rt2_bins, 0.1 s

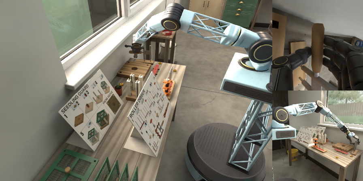R 990 -184 114, 42 -58 -70, 27 -66 70, 24, tips 0 -25 176, 30 22 178, 0 22 178, -30 21 178. Camera 125 1133 877, 44 -66 -61, -84 -54 -3

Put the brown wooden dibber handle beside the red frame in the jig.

0 128 128 134 128 128 128 240 128 128 128 128 128 128 128 128 128 128 128 128
